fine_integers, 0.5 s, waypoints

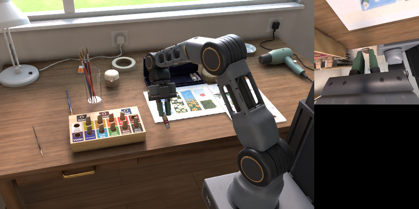R 240 -358 69, 0 61 -79, -100 1 1, 15. Base. Camera 524 496 794, -23 -76 -61, -96 27 3
24017,-35816,6874,-18255,18569,6354,1520,0,0,0

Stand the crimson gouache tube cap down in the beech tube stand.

29971,-36417,11154,-22000,22498,216,0,-3,-4,3
